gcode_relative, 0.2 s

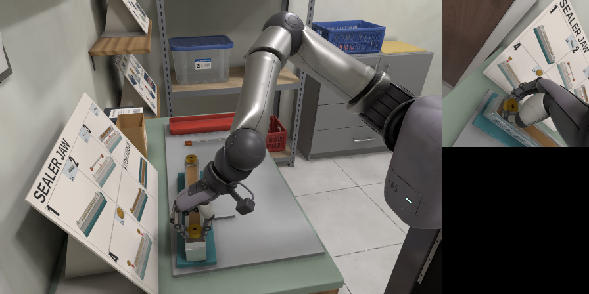R 510 -44 90, -1 -1 -100, 98 -17 -1, 21, tips 13 21 104, 20 54 105, 5 56 105, -9 36 47. Base. Camera 525 413 544, -13 -85 -51, -99 16 -1

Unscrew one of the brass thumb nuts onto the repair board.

G91 G1 X0.3 Y-0.8 Z0.9 A-0.1 B-0.4 C12.9 S6.3
M100 (thumb) -0.5 -5.3 2.2
M100 (index) 0.2 2.0 -0.1
M100 (middle) 0.3 2.4 0.9
